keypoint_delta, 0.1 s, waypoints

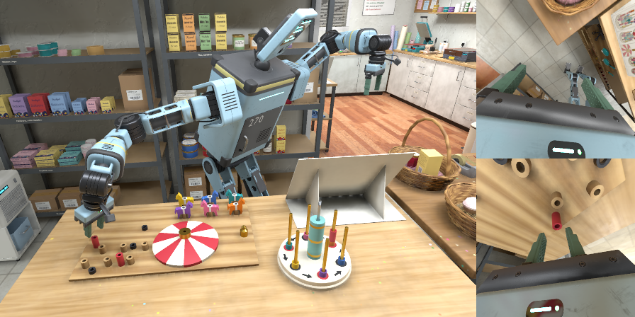R -493 642 811, -30 94 16, -45 1 -89, 39. L 622 347 1430, 0 100 0, -69 0 -72, 110. Base. Camera 727, -1 44 90, 100 2 0

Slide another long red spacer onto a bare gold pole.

R497503500497499500498498500 L500500500501499500501499500 B500500500
